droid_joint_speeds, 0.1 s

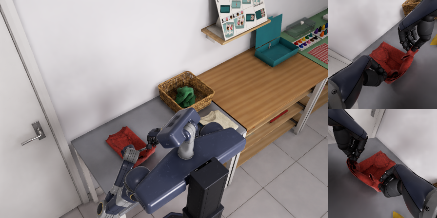R joints 48 42 -77 128 34 -91 38, 388 -69 926, -4 14 -99, 94 35 2, 0, tips 16 44 122, 20 59 126, 3 57 125, -12 52 121, -28 54 109. L joints 44 37 -76 131 23 -98 45, 380 68 926, -2 -15 -99, -98 20 -1, 0, tips 16 -45 123, 21 -51 126, 6 -51 126, -13 -47 122, -28 -49 110. Torso joints 551. Base. Camera -525 524 2389, 55 -41 -73, -60 -80 0

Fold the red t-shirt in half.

[-0.31, 0.23, 0.41, -0.30, 0.26, -0.02, 0.05, 1.00, 0.000, 0.000, 0.000, 0.000, 0.000, 0.000, 0.000, 0.000, 0.000, 0.000, 0.000, 0.000, 0.000, 0.000, 0.000, -0.20, 0.21, 0.41, -0.24, 0.28, 0.03, 0.01, 1.00, 0.000, 0.000, 0.000, 0.000, 0.000, 0.000, 0.000, 0.000, 0.000, 0.000, 0.000, 0.000, 0.000, 0.000, 0.000, 0.000, 0.000, 0.000, 0.00]
